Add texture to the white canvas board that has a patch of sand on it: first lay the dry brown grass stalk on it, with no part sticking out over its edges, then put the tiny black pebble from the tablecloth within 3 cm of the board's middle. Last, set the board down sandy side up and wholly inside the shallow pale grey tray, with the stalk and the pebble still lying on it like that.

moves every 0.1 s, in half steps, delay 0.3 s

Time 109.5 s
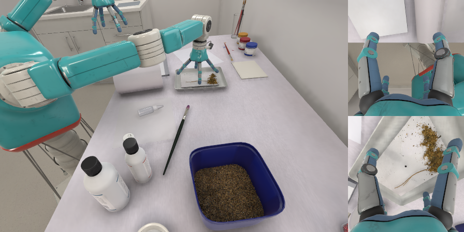C543 R519602427498600501504501400126t500428623i593500611m500571623r406500610e476546370 L426549446500600500570500428126t500573623i573500623m500427623r427500623e363509478

R477492421500466500500t500507500m500489500
R477494417500464502500t500505500m500489500
R477496415500464502500t500505500m500489500
R477496415500464500500t500505500m500489500
R477496415500464500500t500507500m500489500
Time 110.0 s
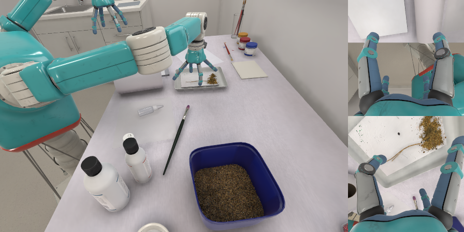C543 R514598409500600500531500405096t500444623i596500609m500553623r404500609e480541345 L426549446500600500570500428126t500573623i573500623m500427623r427500623e363509478

R475496417500464502500t500508500m500488500
R475500417500464502500t500508500m500488500
R473500419500466500500t500508500m500488500
R471500419500466500500t500508500m500487500
R471500419500464502500t500512500m500487500
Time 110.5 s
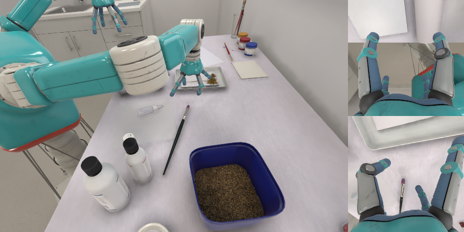C543 R509598389500600500558500419073t500453623i596500609m500539623r404500608e479539326 L426549446500600500570500428126t500573623i573500623m500427623r427500623e363509478

R471502419500464502500t500512500m500489500
R471502419500464500500t500512500m500494500
R473500421500464500500t500513500m500496500
R476500427500466500500t500502499m500495498
R478504435500468500500t500510496i499500501m500483492r503500502
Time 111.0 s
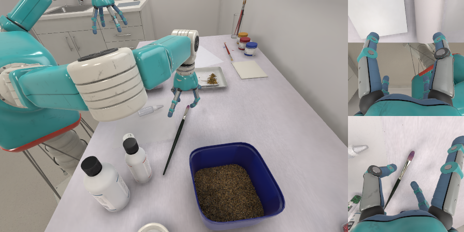C543 R501599365500600500584500445039t500469623i596500609m500522624r404500608e468535301 L426549446500600500570500428126t500573623i573500623m500427623r427500623e363509478

R481512445500474502500t500505500i500500499m500499500r499500500
R488520457500482502500t500510497i499500501m500489495r501500501
R494524472500490500500t500517492i497500502m500481488r503500502
R497522484500494500500t500499501i502500498m500506502r499500499
R498512492500496500500i502500498m500512505
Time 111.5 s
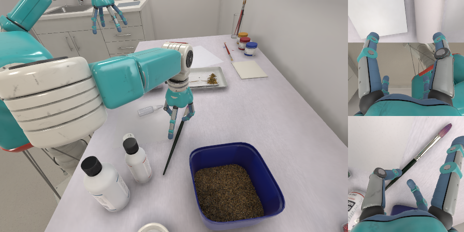C543 R496601349499600500595501468020t500480622i595500609m500513621r405500609e459531291 L426549446500600500570500428126t500573623i573500623m500427623r427500623e363509478

Rr497500498
R500498500
hold
R500500500
R498504500
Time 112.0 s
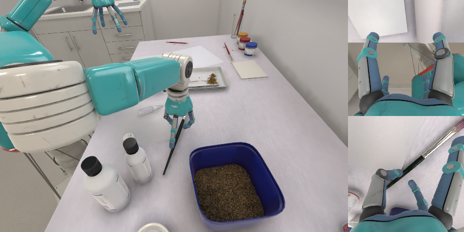C543 R496605346500600500596500472024t500480623i596500609m500518623r403500608e458531289 L426549446500600500569500428126t500573623i573500623m500427623r427500623e363509478

R498512500
R496516500
R496518500500502500500
R498514500
R498508500
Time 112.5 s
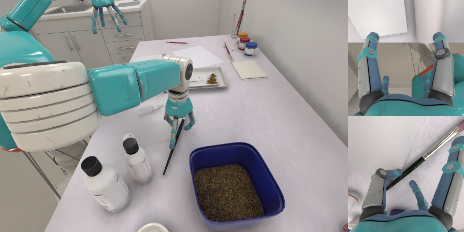C543 R495608347500600500596500472026t500480623i596500609m500519623r404500608e458532290 L426549446500600500570500428126t500573623i573500623m500427623r427500623e363509478

hold
hold
R500498500t500501500m500499500
Rt500505500m500496500
hold
Rt500505500m500496500
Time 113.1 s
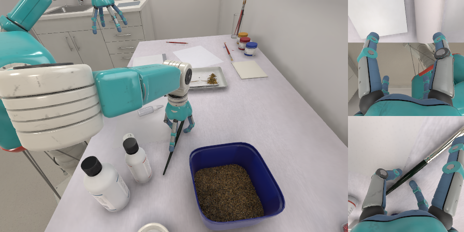C543 R495611347499600500596500471026t500480623i596500609m500519623r404500608e459532290 L426549446500600500570500428126t500573623i573500623m500427623r427500623e363509478

Rt500505500m500495500
Rt500505500
Rt500505500m500495500
Rt500505500m500495500
Rt500501499m500498499
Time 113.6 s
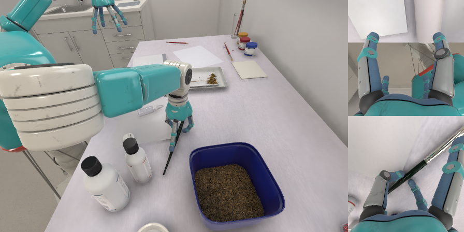C543 R495611347500600500596500471013t500487623i596500609m500514623r404500608e459532290 L426549446500600500570500428126t500573623i573500623m500427623r427500623e363509478

Rt500505498i498500502m500493497r502500501
Ri495500504r503500503
Rm500493497r504500503
Rr505500504
Ri495500503
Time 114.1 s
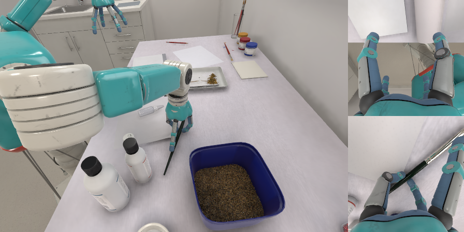C543 R495611347500600500596500471009t500490623i595500610m500512623r405500610e459532290 L426549446500600500570500428126t500573623i573500623m500427623r427500623e363509478

Ri496500503r505500504
hold
R498498494
R493496486500500498500
R489496477i498500501r501500500
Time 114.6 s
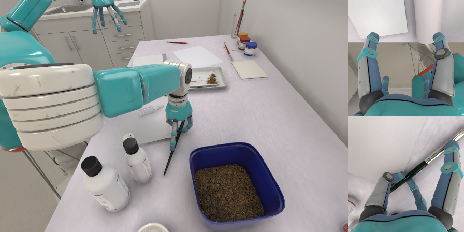C543 R495611347500600500596500471009t500490624i588500615m500512623r411500614e459532290 L426549446500600500570500428126t500573623i573500623m500427623r427500623e363509478

R486494471502498500500
R482496467
R482496463500498500500r501500501
R482498461e469492476
R482498461
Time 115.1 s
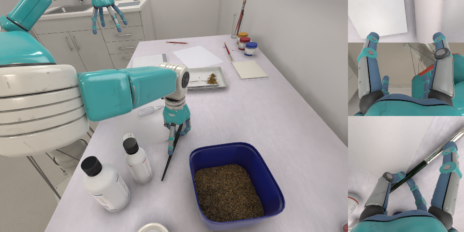C543 R493610342500600500596500472009t500490624i587500616m500512623r412500615e456531287 L426549446500600500570500428126t500573623i573500623m500427623r427500623e363509478

R482498463
R482498463
R484500467
R486500471500498500500
R491500476
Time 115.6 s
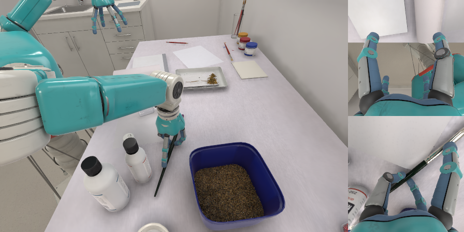C543 R488610332500600500596500473008t500490624i587500616m500512623r413500616e447528281 L426549446500600500570500428126t500573623i573500623m500427623r427500623e363509478

R493502482
R495502490
hold
hold
R500498498
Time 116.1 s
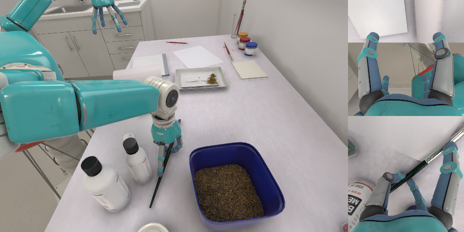C543 R486610326501600500596500474008t500490624i587500615m500512623r413500616e441526278 L426549446500600500569500428126t500573623i573500623m500427623r427500623e363509478

hold
hold
hold
hold
hold
hold
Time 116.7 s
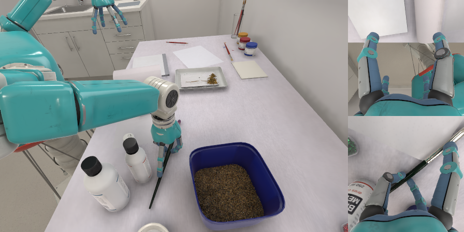C543 R486610326500600500596500474008t500490624i587500615m500512623r413500616e441526278 L426549446500600500570500428126t500573623i573500623m500427623r427500623e363509478

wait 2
Rt500503499m500496499
Rt500501500m500499500
Rt500499500m500501500r501500500
Rt500497500m500503500r500500501
Rt500496499m500504499
Rt500493499i502500499m500507499r498500499
Rt500492500i506500496m500506500r496500497
Rt500494500i508500494r492500494
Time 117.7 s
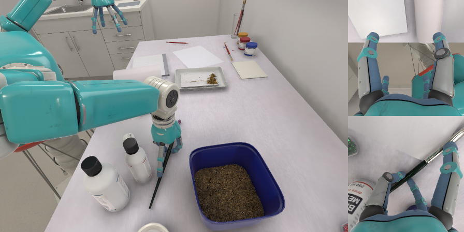C543 R486610326500600500596500474011t500488624i587500615m500513624r413500615e441526278 L426549446500600500570500428126t500573623i573500623m500427623r427500623e363509478

Rt500497500
Ri504500496m500501500
Ri503500498
Rr499500499
hold
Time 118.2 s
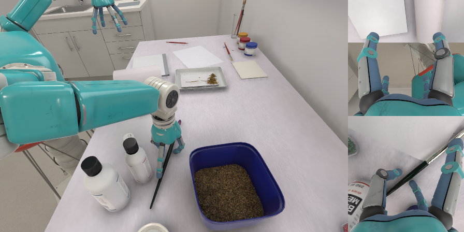C543 R486610326500600500596500474026t500480623i593500611m500519623r406500611e441526278 L426549446500600500570500428126t500573623i573500623m500427623r427500623e363509478

hold
R498488498
R498480500
R498470506500504500500
R499462518500508500500t500496500m500504500
R496462540500512500500t500488500m500512500
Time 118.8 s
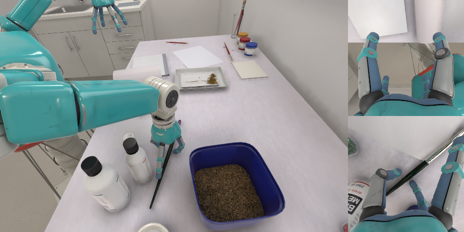C543 R486609325500600500596500474027t500480623i596500608m500520623r404500609e440525278 L426549446500600500570500428126t500573623i573500623m500427623r427500623e363509478

R494468562500518500500t500489500
R493476581500524500500
R491484589500526500500
R483488589500528500500
R476490579498530500500
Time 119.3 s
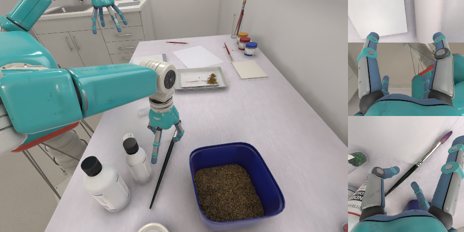C543 R485601336500600500593500463046t500470623i596500609m500529623r404500609e446527281 L426549446500600500570500428126t500573623i573500623m500427623r427500623e363509478

R473494560498532498500
R470498542496534496500
R466498534496536496500
R464498532496536496500
R464500530496536496500
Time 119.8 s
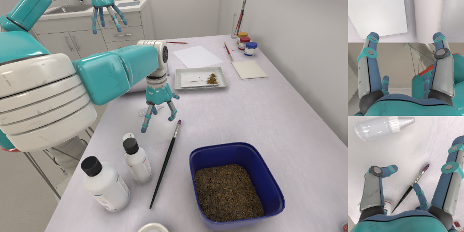C543 R480599356501600499581499441050t500468623i596500609m500532623r404500609e457530289 L426549446500600500569500428126t500573623i573500623m500427623r427500623e363509478

R462500530496536496500
R462500530496536496500
R464500530496536496500
R468500528496532498500
R473500522498526498500e520504533
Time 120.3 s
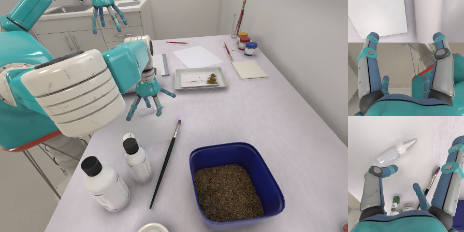C543 R470600365503600494555493416050t500468623i596500609m500532623r404500609e466533299 L426549446500600500570500428126t500573623i573500623m500427623r427500623e363509478

R481498515498518498500e513498525
R487498511498512498500
hold
R498498500500502500500
hold
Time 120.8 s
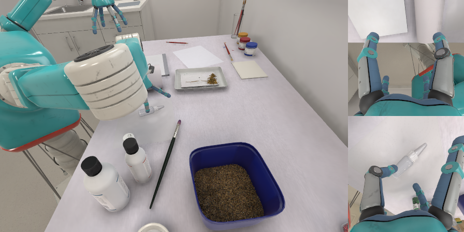C543 R463600371504599491534490407050t500468623i596500609m500532623r404500609e471535306 L426549446500600500570500428126t500573623i573500623m500427623r427500623e363509478

hold
R498504502
R498512504500498500500
R500520506500496502500
R500526506502496502500
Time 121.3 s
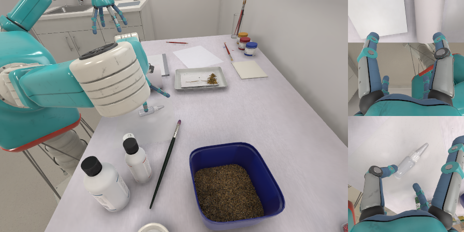C543 R463601372504599490531489406050t500468623i596500609m500532623r404500609e472535307 L426549446500600500570500428126t500573623i573500623m500427623r427500623e363509478

R500526504
R498522502500498498500
R498516500
R498512498500500500500
hold
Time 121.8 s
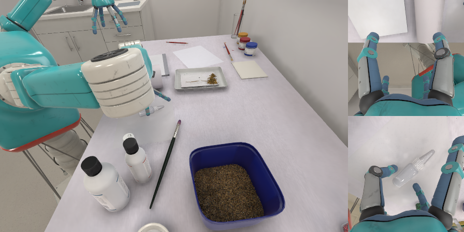C543 R463607374503599491534490406050t500468623i596500609m500532623r404500609e473538310 L426549446500600500570500428126t500573623i573500623m500427623r427500623e363509478

hold
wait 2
R500498500t500505500m500496500
Rt500512500m500488500
Rt500512500m500488500
Rt500511500m500488500
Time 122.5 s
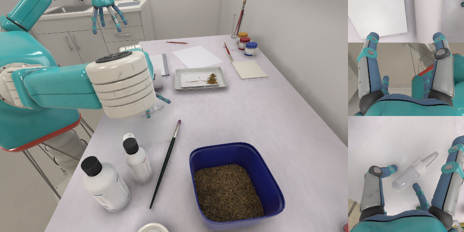C543 R463609374503599490534490406049t500469623i596500609m500531623r404500609e474539310 L426549446500600500570500428126t500573623i573500623m500427623r427500623e363509478

Rt500504499i499500501m500494498r501500501
Rt500501500i500500499m500499500r499500500
Rt500504498i499500501m500494497r501500501
Ri497500502r502500502
Ri497500502m500494498r504500503
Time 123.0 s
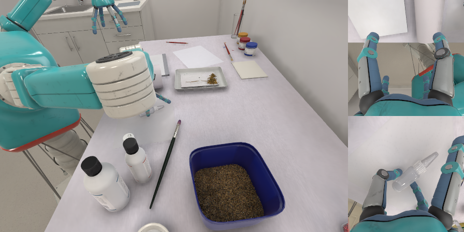C543 R463609374503599490534490406027t500480624i596500609m500520623r404500609e474539310 L426549446500600500570500428126t500573623i573500623m500427623r427500623e363509478

Ri497500502r503500503
Ri495500504
Rr504500503
Ri496500503r503500502
R498496500
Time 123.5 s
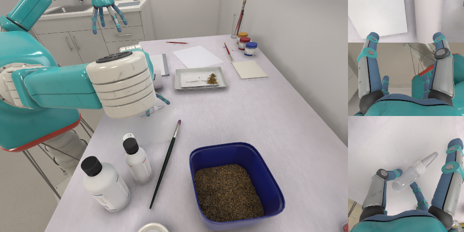C543 R463609374503599490534490406026t500481623i592500612m500520623r408500612e474539310 L426549446500600500570500428126t500573623i573500623m500427623r427500623e363509478

R498488500i498500501r502500501
R500480498r503500502
R500470498
R502462496
R519462481
